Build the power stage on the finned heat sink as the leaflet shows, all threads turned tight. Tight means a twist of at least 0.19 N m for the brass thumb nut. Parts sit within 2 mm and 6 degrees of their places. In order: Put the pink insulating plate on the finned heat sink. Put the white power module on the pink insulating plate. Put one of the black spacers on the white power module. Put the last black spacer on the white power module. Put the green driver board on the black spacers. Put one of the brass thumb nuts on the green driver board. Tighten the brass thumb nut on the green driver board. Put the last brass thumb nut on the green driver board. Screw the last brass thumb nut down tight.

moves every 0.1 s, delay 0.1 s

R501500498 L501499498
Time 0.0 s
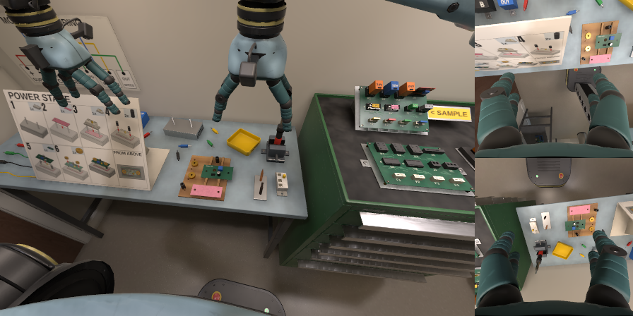C551 R506553322500600500402500520112t519434631i519566631m481566631r481434631e569512279 L417559341500600500598500480112t519566631i519434631m481434631r481566631e384528276 E512551

R501498499 L501497499
R501493499e499494501 L501493499e501493501
R501485499e499486501 L501485499e500485501
R501477498e499478501 L501477498e500477500
R501471498e498473500 L501470498e501472501
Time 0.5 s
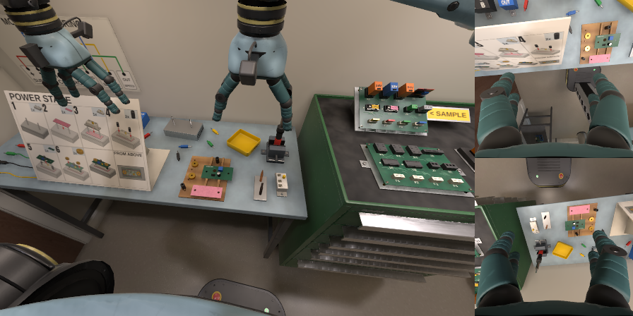C551 R506553322500600500402500520112t519434631i519566631m481566631r481434631e568512279 L417558341500600500598500480112t519566631i519434631m481434631r481566631e385528276 E512551

R501466498e497471500 L501465498e502469501
R501467498e498471500 L501466498e502469501
R501469498e498472501 L501469499e501470501
R501470499e498472501 L501469499e501470501
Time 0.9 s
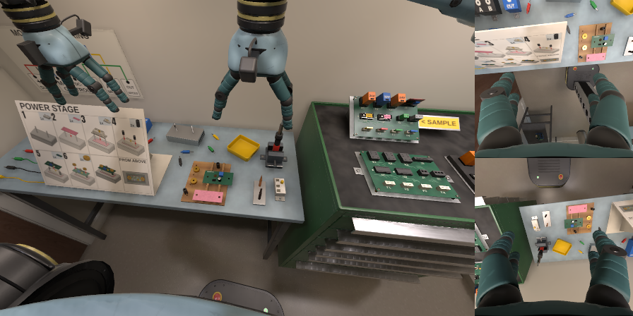C551 R506552322500600500402500520112t519434631i519566631m481566631r481434631e568512279 L417557341500600500598500480112t519566631i519434631m481434631r481566631e385527276 E512551

R501470499e499472501 L501470499e501471501
R501471499e499472501 L501470498e500471500
R501470498e499471500 L501470498e500471500
R501472498e499472501 L501471498e500471500
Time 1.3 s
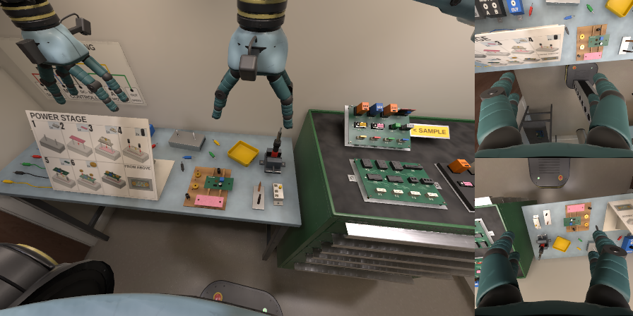C551 R506552322500600500402500520112t519434631i519566631m481566631r481434631e568512279 L417557341500600500598500480112t519566631i519434631m481434631r481566631e385527276 E512551

R501471498e499472501 L501471498e501471501
R501472498e499472501 L501472499e500471501
R501472499e499472501 L501472499e500471500
R501475499e500473501 L501475499e499472500
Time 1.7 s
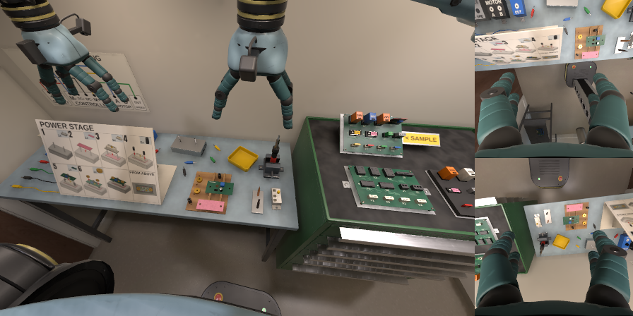C551 R506552322500600500402500520112t519434631i519566631m481566631r481434631e568512279 L417557341500600500598500480112t519566631i519434631m481434631r481566631e385527276 E512551

R501481499e500477501 L501480498e499478500
R501489498 Le499486500
hold
hold
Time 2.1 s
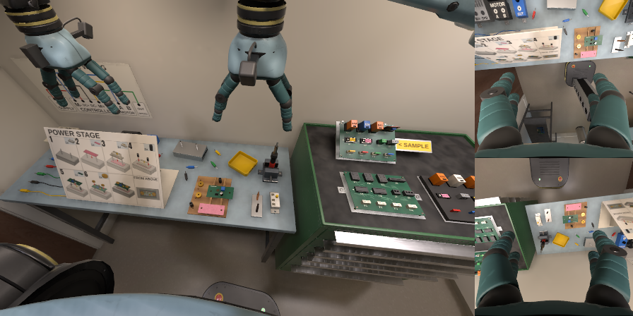C551 R506553322500600500402500520112t519434631i519566631m481566631r481434631e569512279 L417559341500600500598500480112t519566631i519434631m481434631r481566631e384528276 E512551

hold
hold
B501502501
B503507505
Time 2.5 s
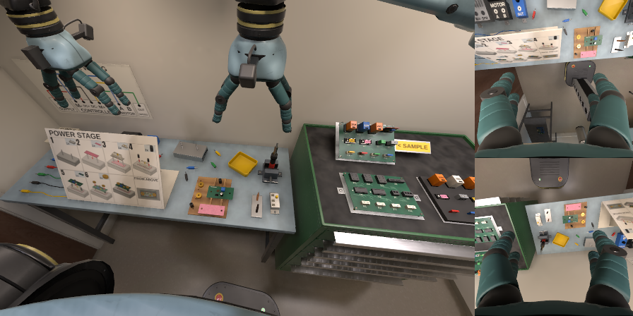C551 R506554322500600500402500520112t519434631i519566631m481566631r481434631e569512279 L417559341500600500598500480112t519566631i519434631m481434631r481566631e384528276 E512551

B505515510
B508523515
B510530519
B512537523
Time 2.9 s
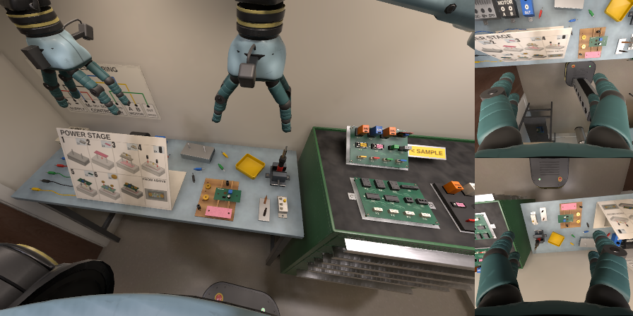C551 R506554322500600500402500520112t519434631i519566631m481566631r481434631e569512279 L417559341500600500598500480112t519566631i519434631m481434631r481566631e385528277 E512551

B514543527
B516548531
B517552534
B518555536
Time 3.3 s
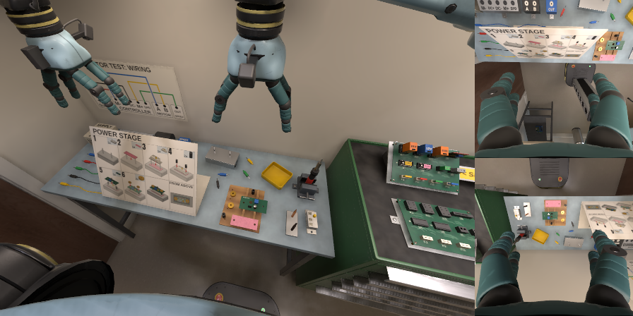C551 R506554322500600500402500520112t519434631i519566631m481566631r481434631e571512277 L417559341500600500598500480112t519566631i519434631m481434631r481566631e387528276 E512551

B519557537
B519558537
R501499498 B518558537
B518557537
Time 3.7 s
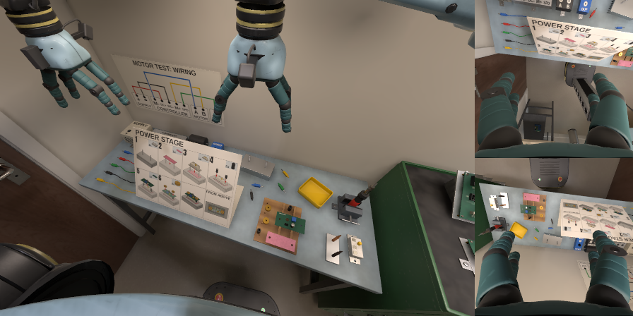C551 R506554322500600500402500520112t519434631i519566631m481566631r481434631e572512276 L417559341500600500598500480112t519566631i519434631m481434631r481566631e388528275 E512551

B518554535
B517550533
B515546530
B513541526
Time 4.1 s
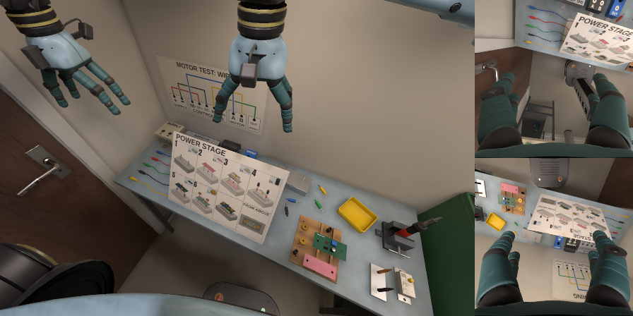C551 R506554321500600500402500520112t519434631i519566631m481566631r481434631e573512276 L418559341500600500598500480112t519566631i519434631m481434631r481566631e388528275 E512551

B512535522
B510528518
B507520513
B504512508
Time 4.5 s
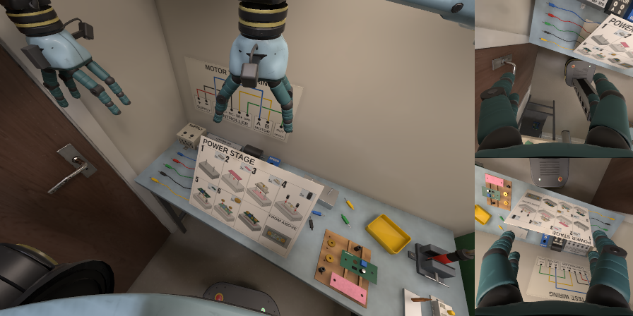C551 R507554321500600500402500520112t519434631i519566631m481566631r481434631e572512277 L418559341501600500598499480112t519566631i519434631m481434631r481566631e387528275 E512551

hold
L503498497
hold
hold
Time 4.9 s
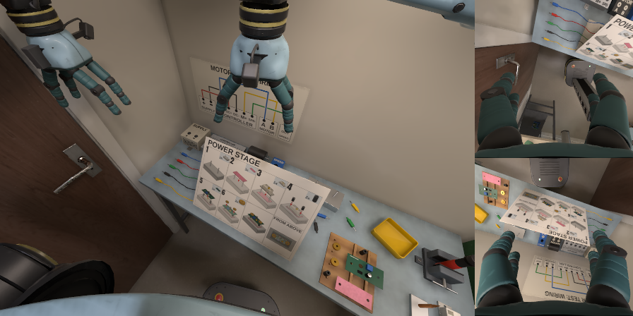C551 R507553322500600500402500520112t519434631i519566631m481566631r481434631e569512279 L418559341500600500598500480112t519566631i519434631m481434631r481566631e384528276 E512551

hold
hold
hold
hold
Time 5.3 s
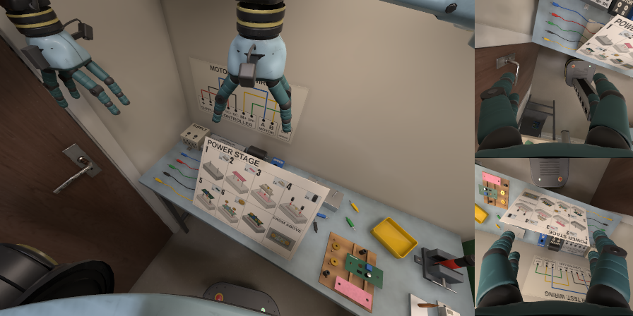C551 R506554322500600500402500520112t519434631i519566631m481566631r481434631e569512279 L417559341500600500598499480112t519566631i519434631m481434631r481566631e385528276 E512551

hold
hold
hold
hold
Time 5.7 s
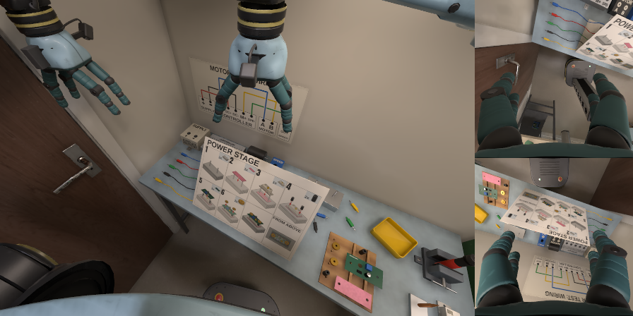C551 R506554322500600500402500520112t519434631i519566631m481566631r481434631e569512279 L417559341500600500598500480112t519566631i519434631m481434631r481566631e384528276 E512551

E498500
E485501
E459503
E426505
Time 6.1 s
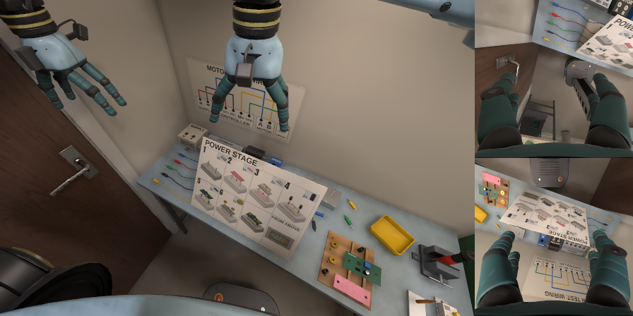C551 R503554322500600500401500517112t519434631i519566631m481566631r481434631e567512281 L414559338500600500599500483112t519566631i519434631m481434631r481566631e383528272 E510551

E394508
E369509
E354511
E350511
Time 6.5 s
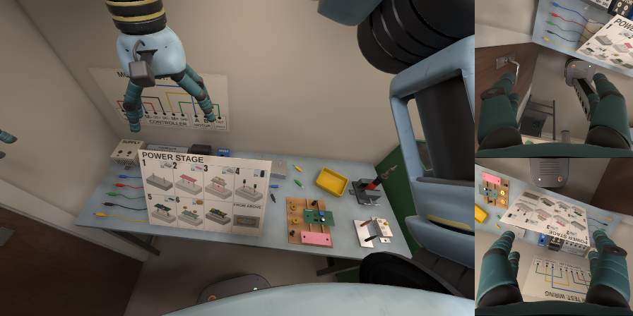C553 R463553315500600500404500472112t519434631i519566631m481566631r481434631e538511307 L376558290500600500596500528112t519566631i519434631m481434631r481566631e377527217 E484553

E357510
E375509
E403507
E438505
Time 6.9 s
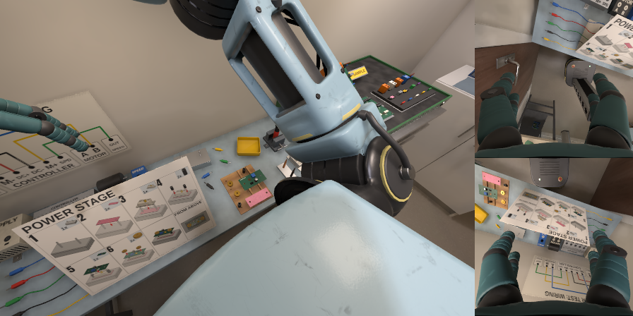C555 R423552281500600500437500422112t519434631i519566631m481566631r481434631e489511317 L365558211500600500563500578112t519566631i519434631m481434631r481566631e408527152 E449555

hold
hold
hold
hold
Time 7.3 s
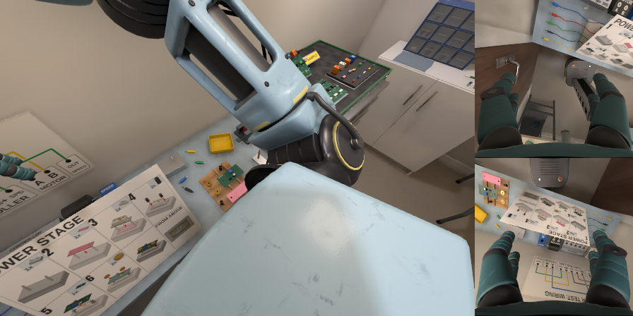C556 R416552269500600500450500413112t519434631i519566631m481566631r481434631e477510315 L370557190500600500550500587112t519566631i519434631m481434631r481566631e422527139 E440556

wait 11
R505500505500499500500t500502500i500498500m500498500r500502500
R509501511500497500500t500512500i500488500m500488500r500512500
R517503524500493500500
R526506538500489500500t500511500i500489500m500489500r500511500
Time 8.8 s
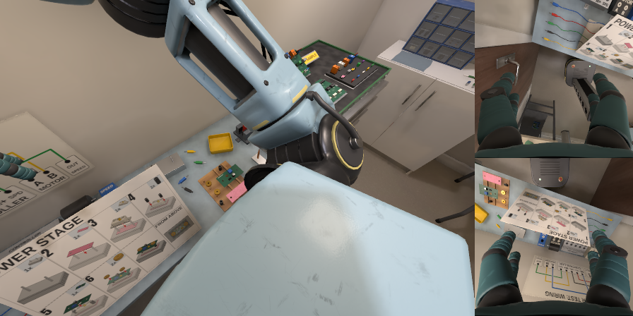C556 R417552270500600500451500413109t519437631i519563632m481563632r481437632e477510316 L370557190500600500550500587112t519566631i519434631m481434631r481566631e422527139 E440556

R534509549500486500500t500511499i500490499m500490499r500510499e531508545
R538513554500484500500t500511497i500489499m500489499r500511499e537511548
R540516555500483500500t500511493i500489495m500489495r500511495e541514547
R541519554500483499500t500515485i500488488m500488488r500512488e543518544
